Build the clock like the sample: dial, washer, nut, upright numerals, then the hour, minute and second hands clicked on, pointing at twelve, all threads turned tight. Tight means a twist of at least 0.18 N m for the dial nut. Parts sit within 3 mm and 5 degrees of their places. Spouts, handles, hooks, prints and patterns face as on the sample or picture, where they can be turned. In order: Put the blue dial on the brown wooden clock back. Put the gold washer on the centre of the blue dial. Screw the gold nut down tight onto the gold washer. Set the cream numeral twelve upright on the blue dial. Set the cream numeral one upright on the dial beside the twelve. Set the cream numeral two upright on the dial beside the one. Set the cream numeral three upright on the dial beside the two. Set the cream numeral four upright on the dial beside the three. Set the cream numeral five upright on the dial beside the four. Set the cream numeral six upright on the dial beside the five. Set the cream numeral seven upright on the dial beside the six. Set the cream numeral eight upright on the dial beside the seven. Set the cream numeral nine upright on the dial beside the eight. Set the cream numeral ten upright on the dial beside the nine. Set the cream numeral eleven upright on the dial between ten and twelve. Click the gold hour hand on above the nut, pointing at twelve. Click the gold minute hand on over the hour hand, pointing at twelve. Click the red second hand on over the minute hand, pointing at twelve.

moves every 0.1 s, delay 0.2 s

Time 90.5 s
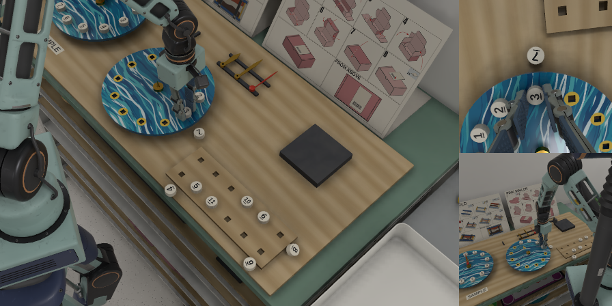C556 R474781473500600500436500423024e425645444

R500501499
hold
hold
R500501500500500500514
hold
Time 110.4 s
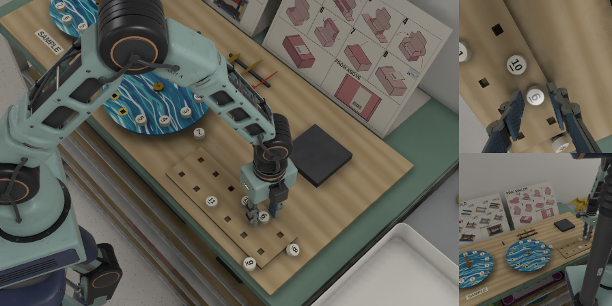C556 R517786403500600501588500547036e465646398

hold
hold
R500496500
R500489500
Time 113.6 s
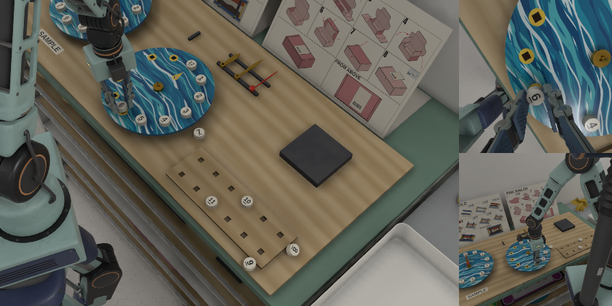C556 R436778475500600501589499547024e423634429

R500504501
R500506501500500501500
R500507500
R500507500
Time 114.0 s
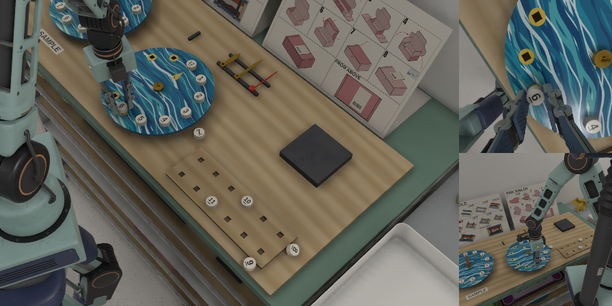C556 R436779475500600501589499547024e423635430

R500508500
R500509500
R500509500
R500510500
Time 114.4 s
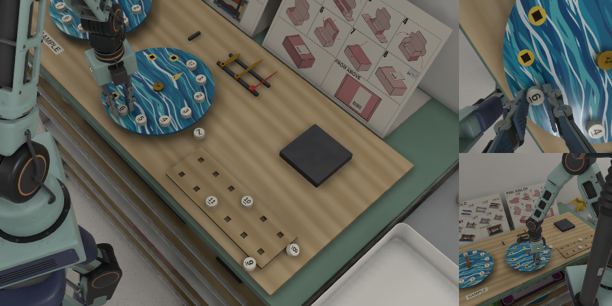C556 R436781475500600501589500547024e424636432

hold
R500508500
R500504500
R500502500
hold
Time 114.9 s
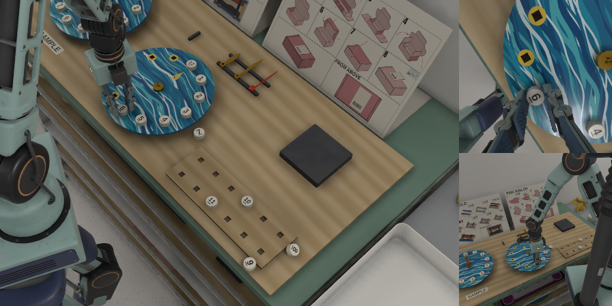C556 R436781475500600501589500546024e424636432

R500501500
hold
hold
R500501500499500500514
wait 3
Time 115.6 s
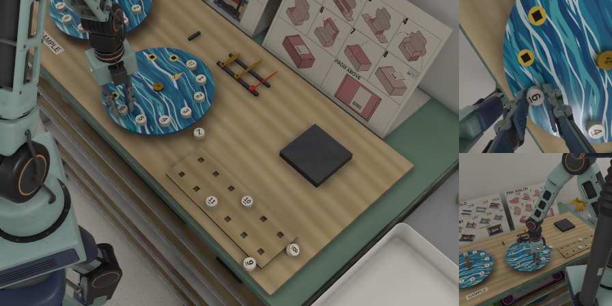C556 R436781475500600500589500547025e424636432

R500496500
R500489500
R505481499
R513477496
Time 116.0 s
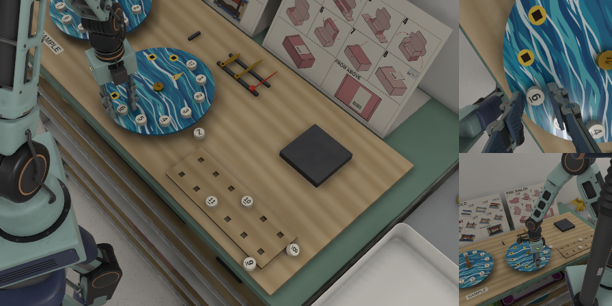C556 R436781475500600500589500547038e424636432

R528477492e501491480
R544481487
R555488485
R559496484
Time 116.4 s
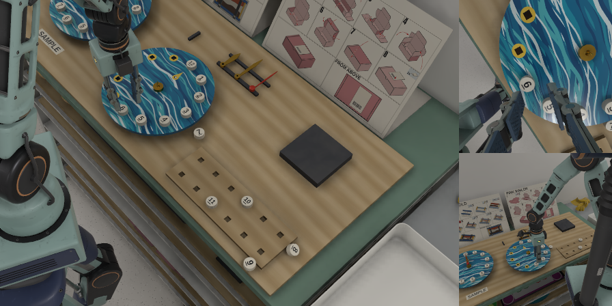C556 R442772473500600500589500546038e423632424

R558504483
R557510484500499499500
R548517486
R535523490
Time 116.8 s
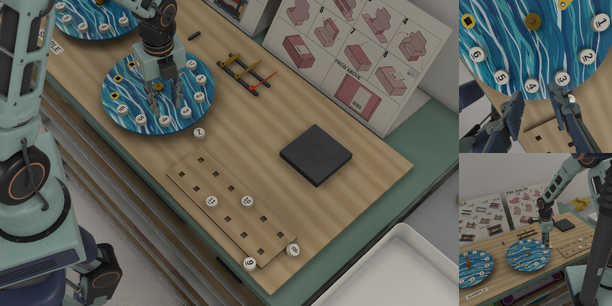C556 R466769466499600500589501547038e433633420

R519524495
R507519498
R501512500
R499505500
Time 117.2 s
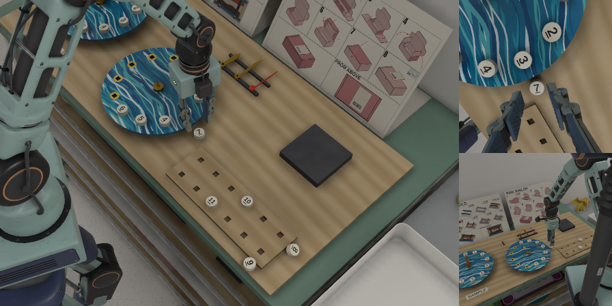C556 R482778461499600500588501547038e444639423

hold
hold
hold
R499506500
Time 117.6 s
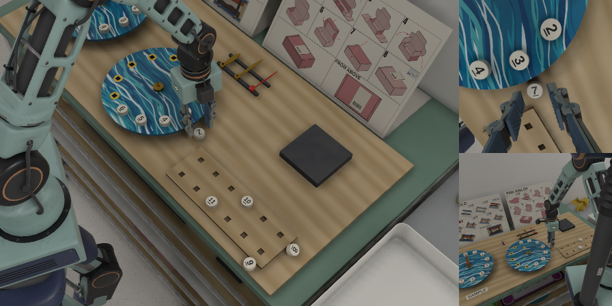C556 R482781461500600500588500547038e446641425

R499512499
R499514499
R500511500
R500506500
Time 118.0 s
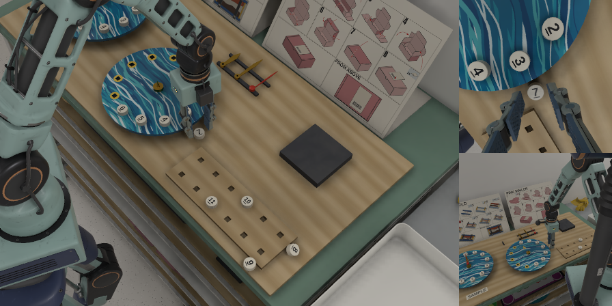C556 R482783461500600500588500547038e447642426

hold
hold
R500500500500500500462
hold
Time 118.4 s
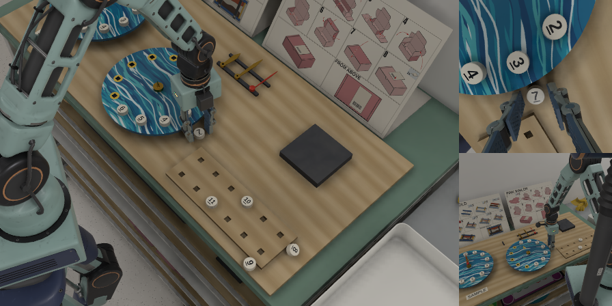C556 R482786461500600500588500547038e448643427

hold
hold
hold
hold
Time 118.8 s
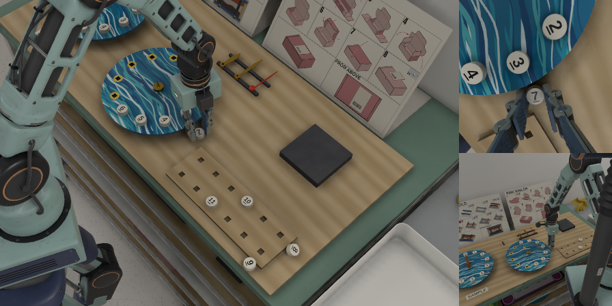C556 R482786461500600500588500547024e448643427

R500499500
R500493500
R499486500
R496478502500503500500
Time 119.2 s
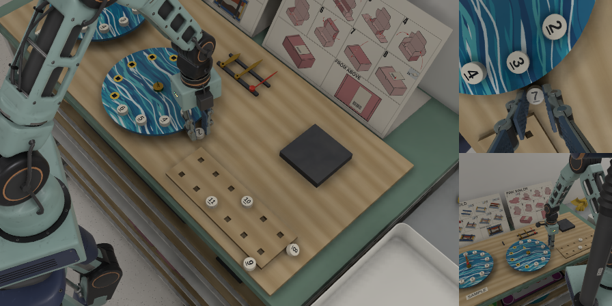C556 R482786461500600500588500547024e448643427

R490473505500508501500
R478471511500516501500
R467473516500524500500
R460479519499528500500
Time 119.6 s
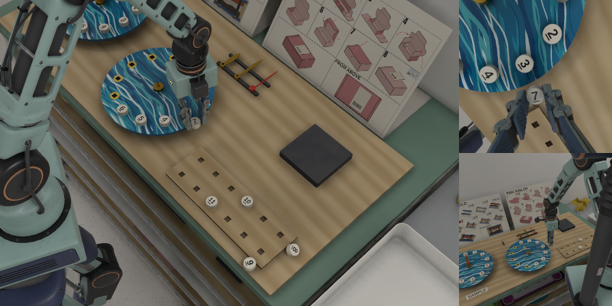C556 R479776462500600500592500539024e443638423

R457485521499529500500
R456491522499528500500
R455495523500529500500
R455498522500529500500
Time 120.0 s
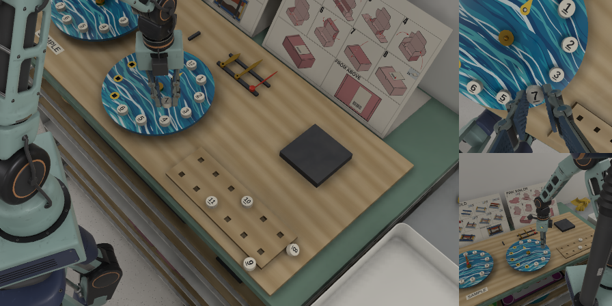C556 R461767471500600500600500499024e429633423

R456502522500529500500e475501512
R457506522500530500500
R459511520501530500500
R469515515501525500500
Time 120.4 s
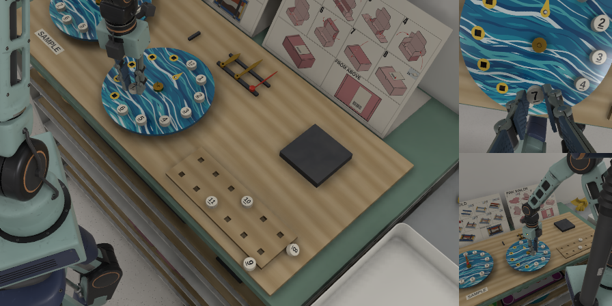C556 R442767481500600500590500457024e418632428

R480518509500519500500
R491519505500511501500
R497516502
R500509500
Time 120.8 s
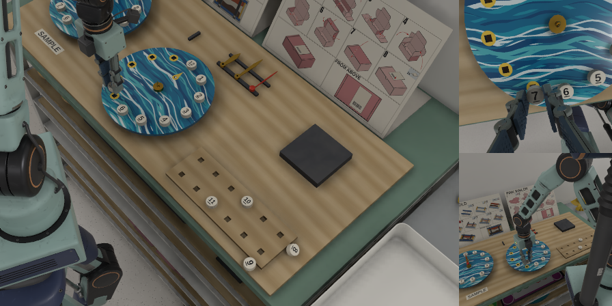C556 R430774487500600499571499429024e410636435

hold
hold
hold
R500502499
R500505499
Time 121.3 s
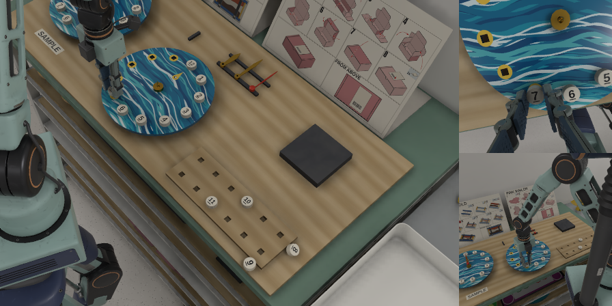C556 R429777488500600500570500428024e411638438

R500506500
R500506500
R500507500
R500509499
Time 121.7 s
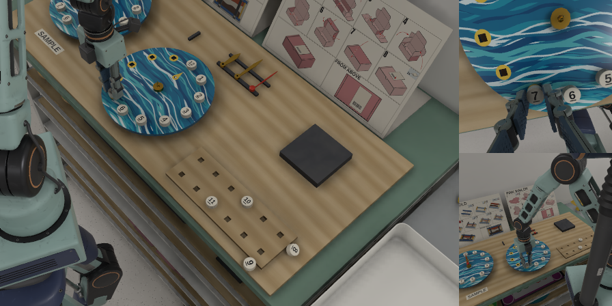C556 R429779487500600500570500428024e411639439

R500510499
R500509499
hold
hold
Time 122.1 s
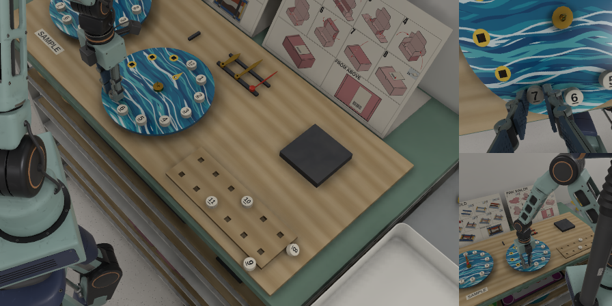C556 R429781487500600501570501428024e412639441

R500505499
R500501499
hold
hold
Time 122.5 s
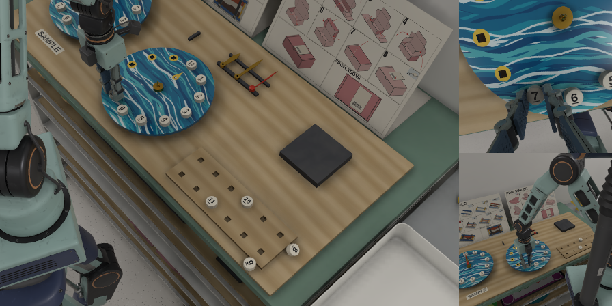C556 R429781487500600500570501428024e412639441

R500501499499500500514
hold
hold
hold
R500498501
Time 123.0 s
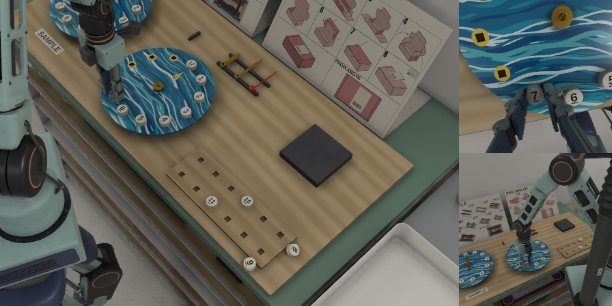C556 R429781487500600500570500428032e412639441

R500492501
R502485499
R509482492501502501500
R519482483502506503500
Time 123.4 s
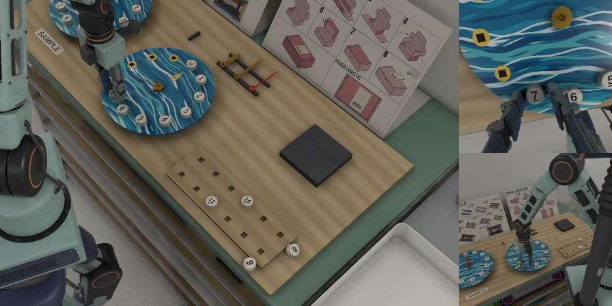C556 R429780487500600500570500428038e411639440

R531485472502509505500
R540488464502511507500
R542492461502512508500
R543494459502512507500
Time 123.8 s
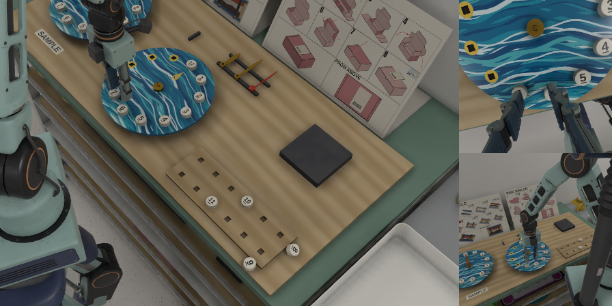C556 R437772480496600502564504423038e416634430

R543495460501511507500
R543497460500511507500e522501489
R544498460500511506500e523504493
R543499460500510506500e525506493
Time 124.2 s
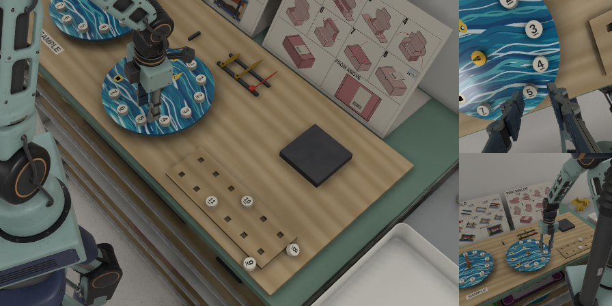C556 R456769462485599508549514414038e427631420

R544499460500510507500
R543500461500510507500
R544500460500510506500
R543501460499510506500
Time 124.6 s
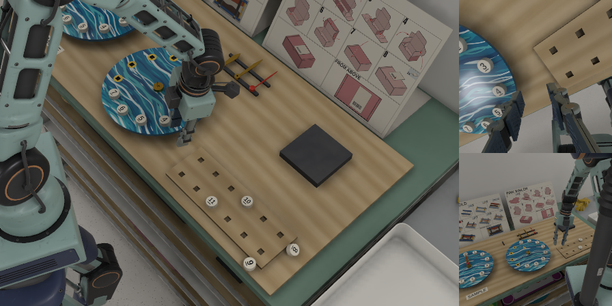C556 R474768445476596512533519407038e439634417

R544502459499510507500
R544503459499510507500
R544503460499510507500
R543503461499509507500
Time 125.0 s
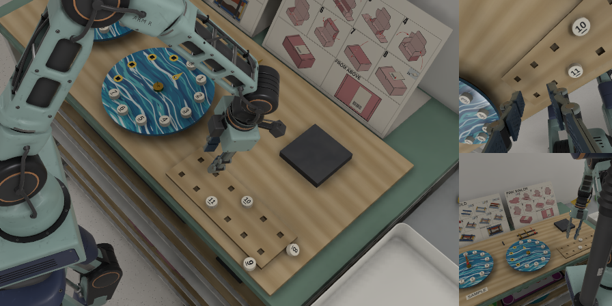C556 R493768427468594516516522404038e454641413

R543505460498509508500e539536488
R543506459498510508500e539540485
R543507461498511508500
R541508461498510508500
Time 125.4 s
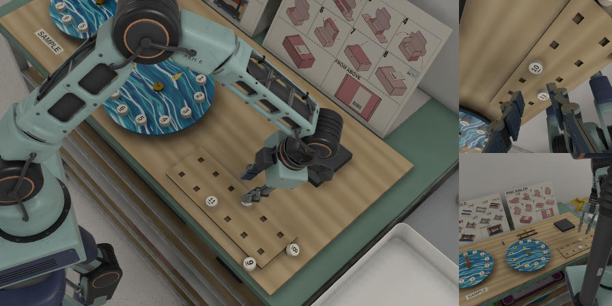C556 R512770409460590519500521402038e471655407

R539510463498510508500
R535512468498510508500
R529514474497509507500
R523518479497508506500
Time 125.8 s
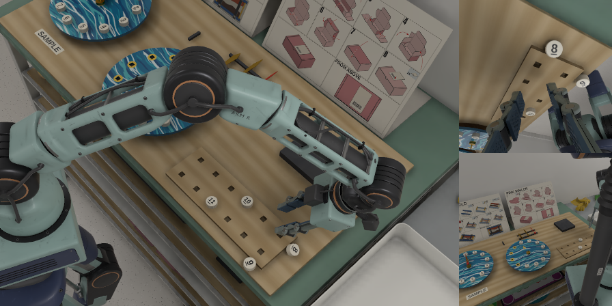C556 R530773391451584524482517403038e488677396

R514520486498506505500
R503517496
R497510503
R497504504
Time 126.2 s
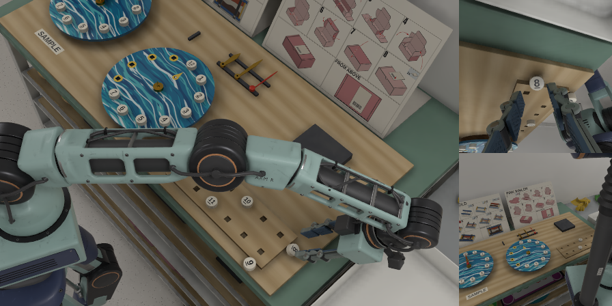C556 R539780381445579526470511405038e495703382

hold
R501500500500500500500
hold
R500500500
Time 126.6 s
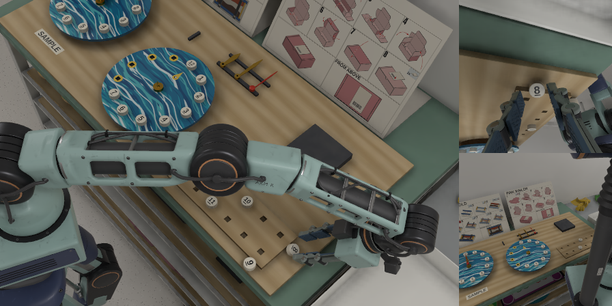C556 R538783382445579527469511405038e495703383

R498502500
R493506501501501499500
R490510502
R491511503
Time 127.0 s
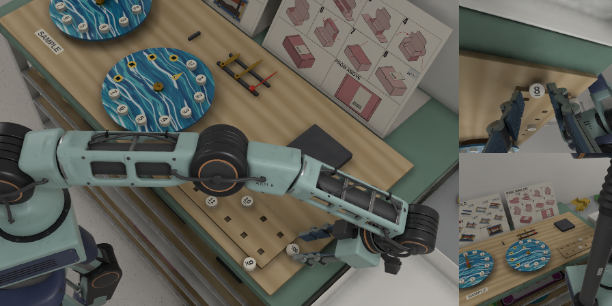C556 R538783382445579527469511405038e495703383

R494509503500500500500
hold
R499501500
hold
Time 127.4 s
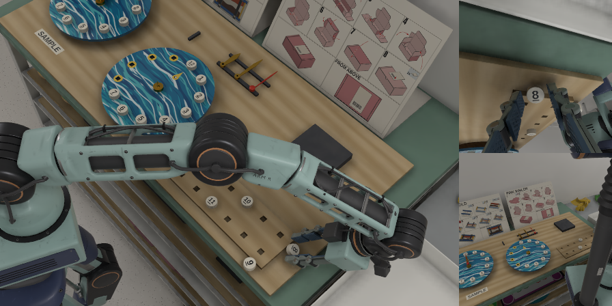C556 R535787383446579528468512406038e494698385

hold
R500500500500500500462
hold
hold
hold
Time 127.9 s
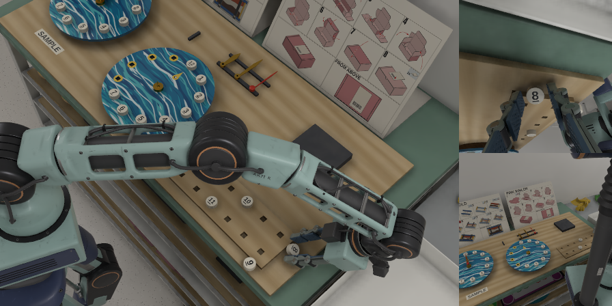C556 R534787383446579528468512406035e494698386

hold
hold
R502498499
R505493497
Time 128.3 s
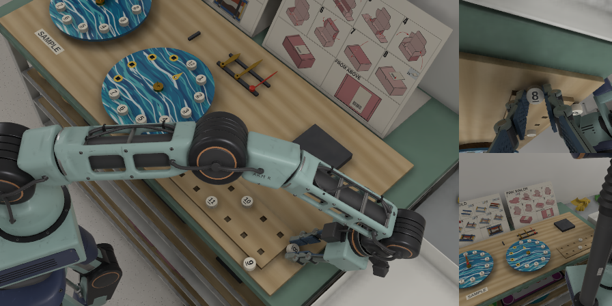C556 R534787383446579528468512406024e494698386

R504486499500500499500
R498478507501498498500
R488474518502495495500
R476476529502491492500
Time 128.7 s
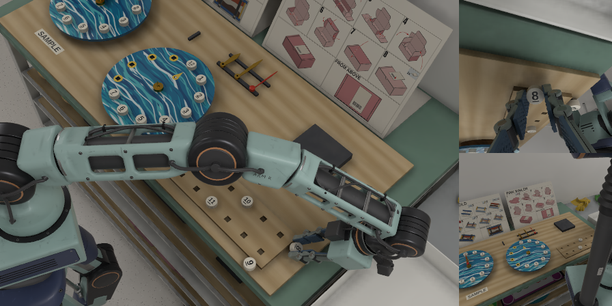C556 R536783383447580528468513406024e494697385

R466478538503489491500e472435539
R462483542503488491500
R460487544502488491500
R458489546502488492500
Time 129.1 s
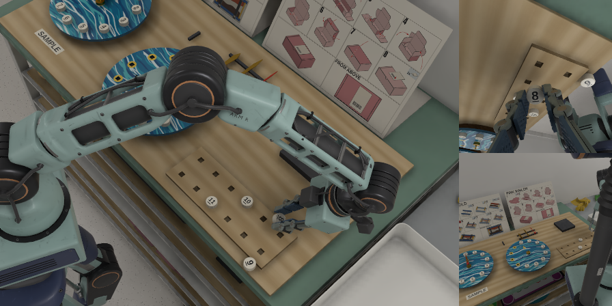C556 R524773397454585525483520403024e486673397

R457490547502489492500
R458493546502489492500
R457494546502489493500
R457495546501489493500
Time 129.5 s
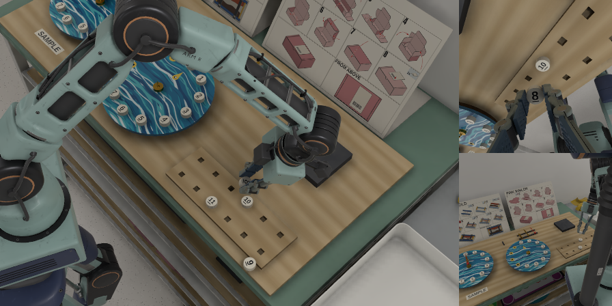C556 R507769417462590520503523403024e469652409

R457496546501489493500
R458496545501489493500
R458497546501489493500e464484512
R458498546501489493500
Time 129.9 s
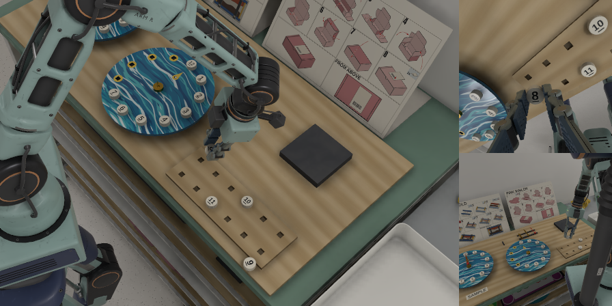C556 R488767437470594516522523405024e452640415

R458499546501488493500
R458500545500488493500
R458501545500489493500
R456501547500488493500
